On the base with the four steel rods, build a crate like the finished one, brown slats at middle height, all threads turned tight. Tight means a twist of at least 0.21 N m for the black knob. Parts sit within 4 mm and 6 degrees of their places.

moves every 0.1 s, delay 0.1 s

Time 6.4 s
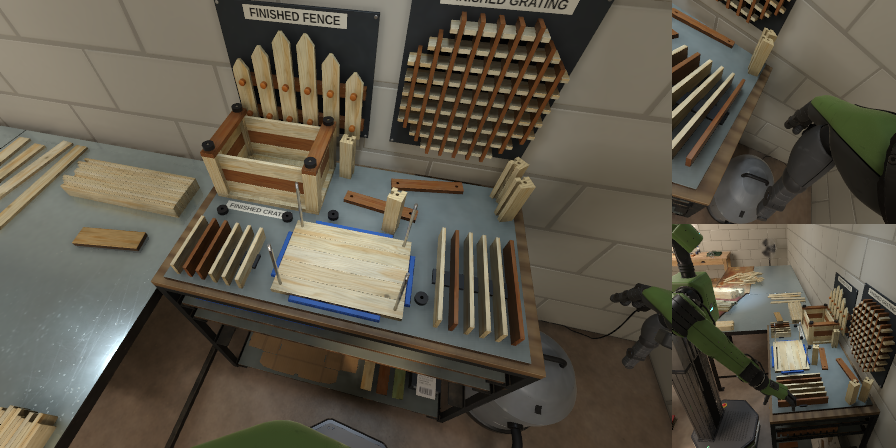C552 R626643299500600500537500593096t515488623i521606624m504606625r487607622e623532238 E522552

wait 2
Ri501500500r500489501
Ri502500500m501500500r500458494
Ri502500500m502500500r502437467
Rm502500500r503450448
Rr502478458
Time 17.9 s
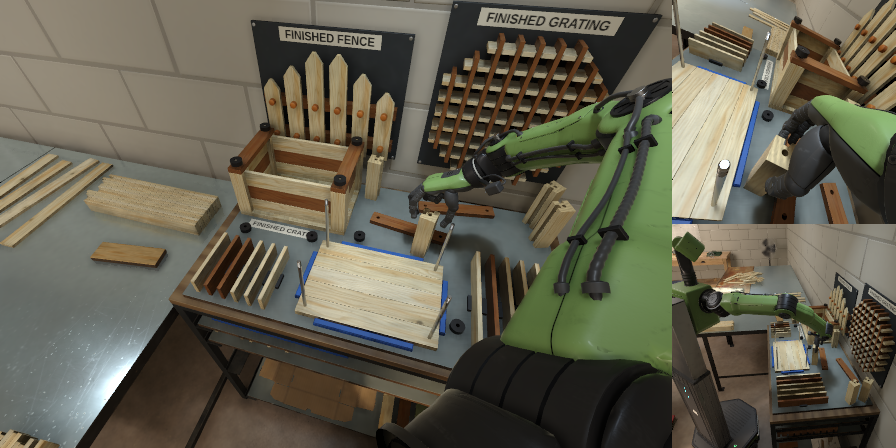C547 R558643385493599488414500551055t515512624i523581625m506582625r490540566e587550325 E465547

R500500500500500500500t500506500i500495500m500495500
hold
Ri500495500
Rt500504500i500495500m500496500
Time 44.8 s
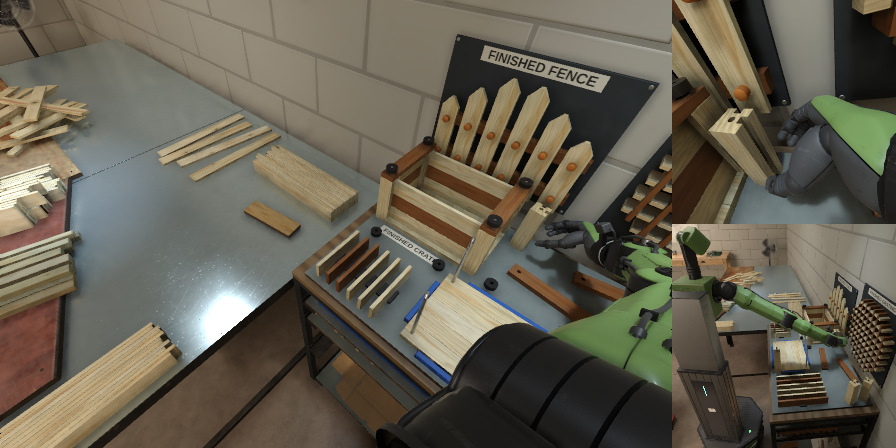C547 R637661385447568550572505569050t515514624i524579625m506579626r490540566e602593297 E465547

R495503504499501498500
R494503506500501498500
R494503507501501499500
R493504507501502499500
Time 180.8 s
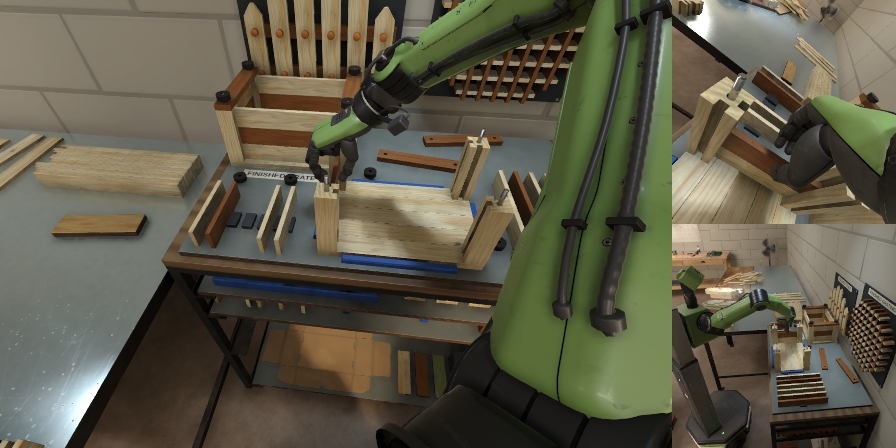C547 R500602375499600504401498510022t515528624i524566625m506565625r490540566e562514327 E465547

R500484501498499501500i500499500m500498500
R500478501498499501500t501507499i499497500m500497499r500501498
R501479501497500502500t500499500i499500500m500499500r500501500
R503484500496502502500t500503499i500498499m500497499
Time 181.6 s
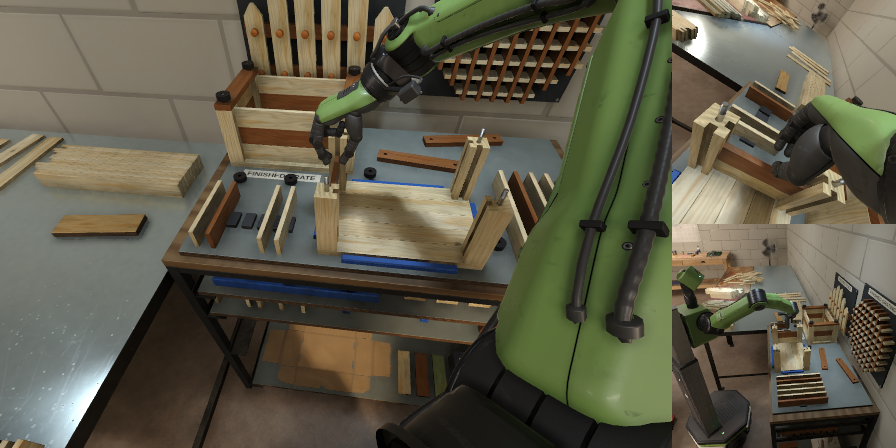C547 R502594376494600496401495514013t515533624i523562625m506561625r490541566e564513325 E465547

Rt500499500i501500500m500500501r500499501
Rt499494502i501501501m500502502
Rr500500502
Rm500501500
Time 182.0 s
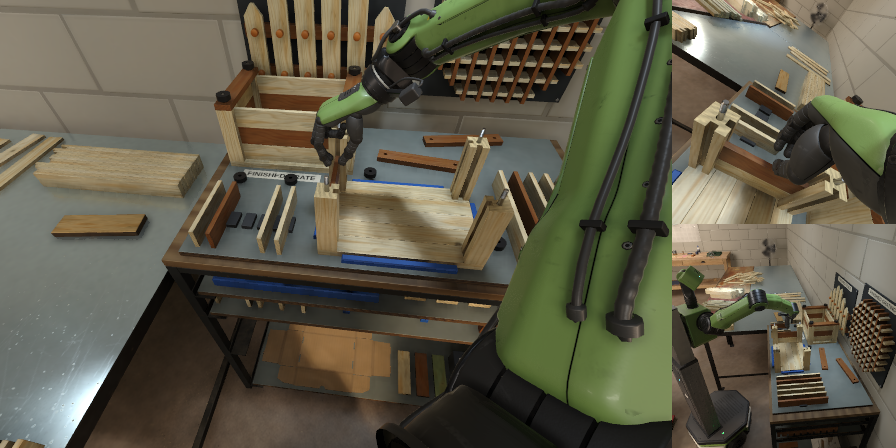C547 R502594376494600496401495514013t515533624i524561625m506561626r490540566e565513325 E465547

Rt500499500
R499500500
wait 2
B500500501
R500500500500500500500 B500500509
B500500526
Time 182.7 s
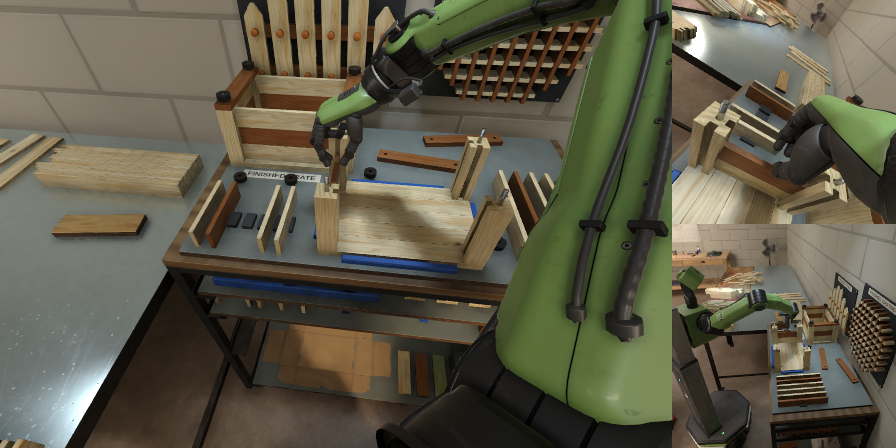C547 R502594376494600496401495514014t515532624i524561625m506561625r490540566e564513325 E465547

R499500500 B500500544
R497500500 B500500557
B500500559
B500500555
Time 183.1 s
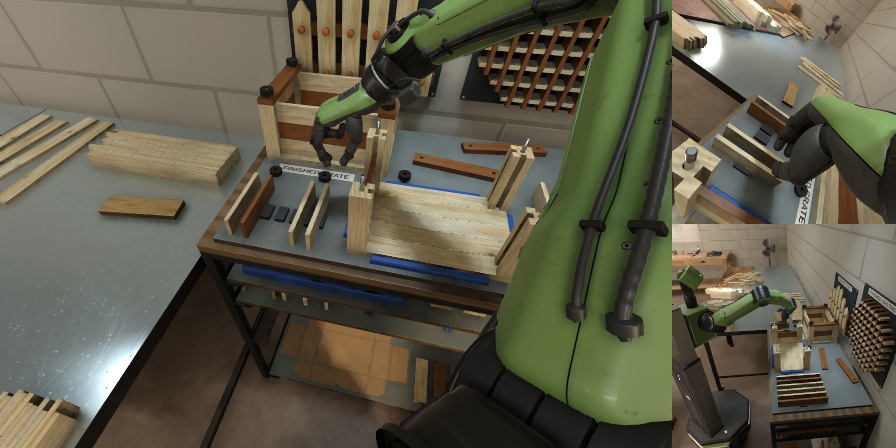C547 R502594376494600496401495514014t515532624i524561625m506561625r490540566e565513325 E465547

B500500542
B500500524
R501500500
R502500500
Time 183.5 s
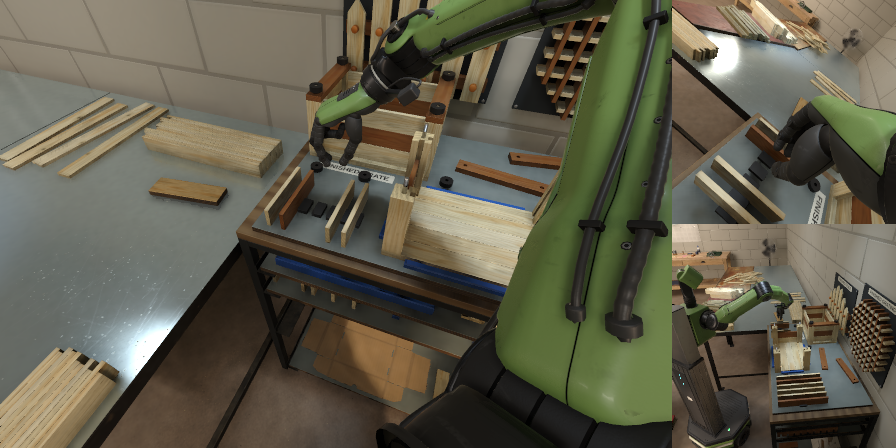C547 R502594376495600496401495514014t515532624i524561625m506561625r490540566e565513325 E465547

hold
hold
hold
R500505500499502501500
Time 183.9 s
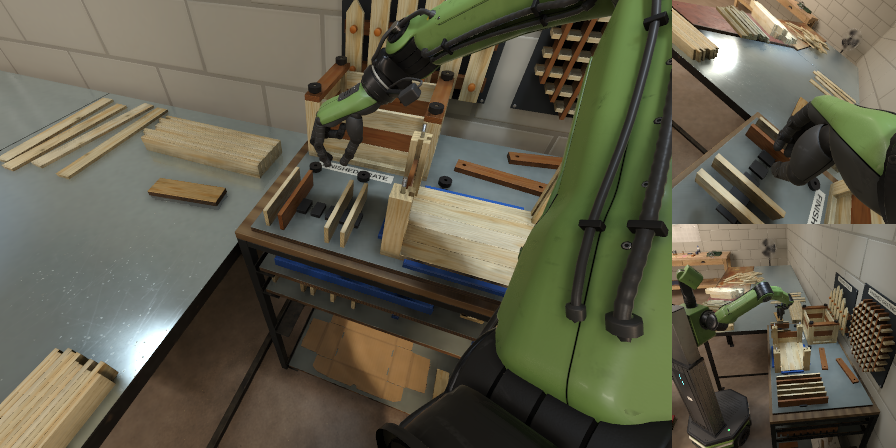C547 R502594376494600496401495514014t515532624i524561625m506561625r490540566e565513325 E465547

R502512500498505501500
R504520500497508502500
R504525500497510502500
R503530499499509501500
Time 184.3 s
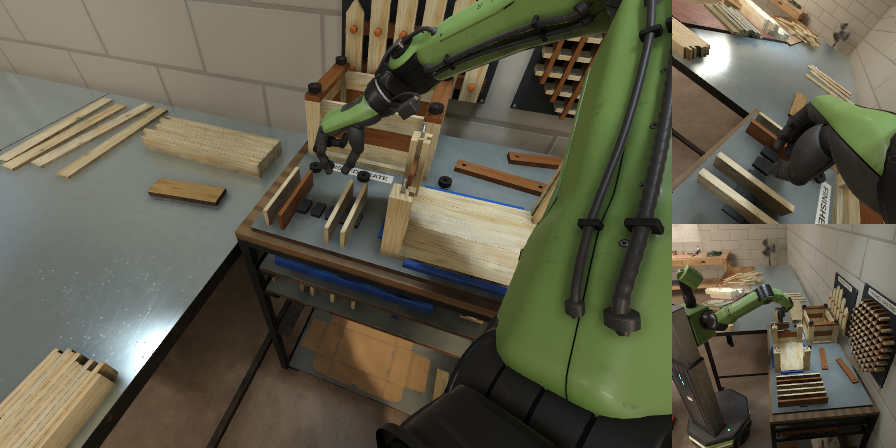C547 R503602376491599493403493525014t515532624i524561625m506561625r490540566e567518327 E465547

R502532499501508499500
R501526499502506498500
R500519499503504498500
R500512499503502498500
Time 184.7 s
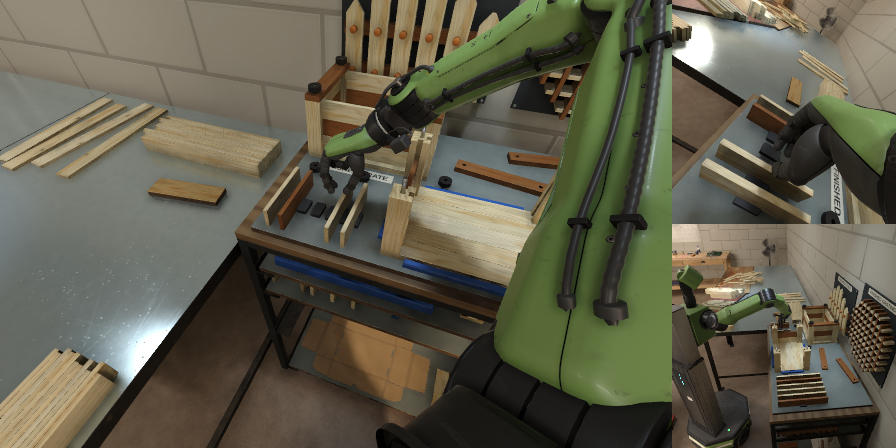C547 R504613376492600496406494533014t515532624i524561625m506561625r490540566e568522329 E465547

R500508499502501498500
R499506500501501498500
R499505500501501499500
R500503500
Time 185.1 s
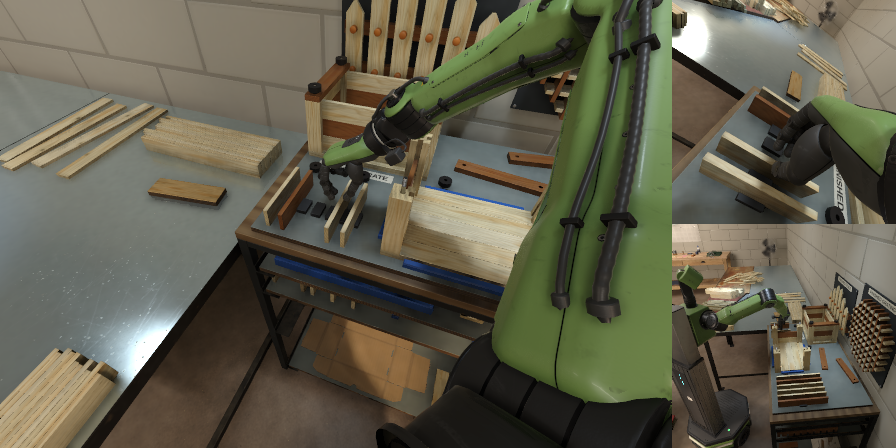C547 R504616376495600498406496535014t515532624i524561625m506561625r490540566e567522329 E465547

hold
R500500500500500500500
hold
hold
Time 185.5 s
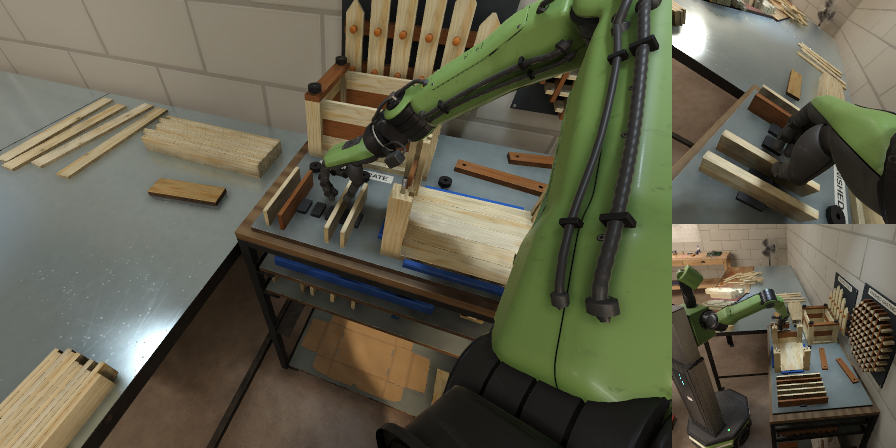C547 R504617376495600498406496535014t515532624i524561625m506561625r490540566e567523329 E465547

R499502499501500499500
R499504499
R499506499501500498500
R500506500502500498500
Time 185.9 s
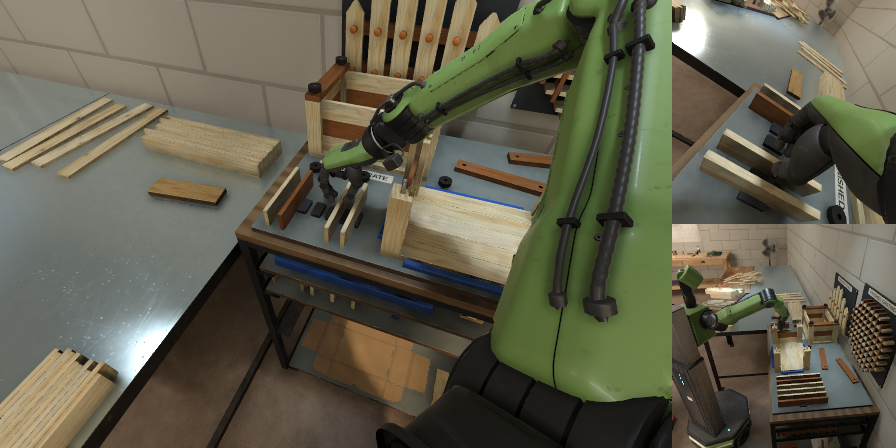C547 R504618375496600500406497535014t515532624i524561625m506561625r490540566e566523330 E465547

R500506500502500498500
R500506500502500498500
R499505499501500498500
R499505499501500498500
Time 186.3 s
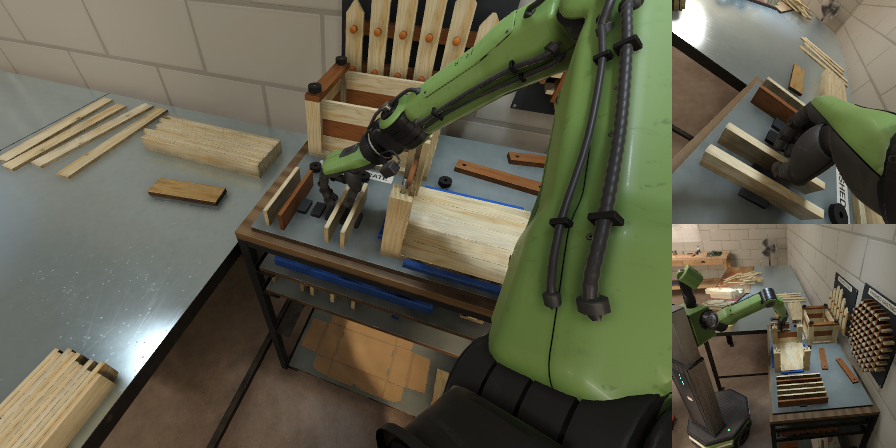C547 R504621375499600502406499535014t515532624i524561625m506561625r490540566e564523331 E465547

R499505500501500498500
R500505500501500498500
hold
hold
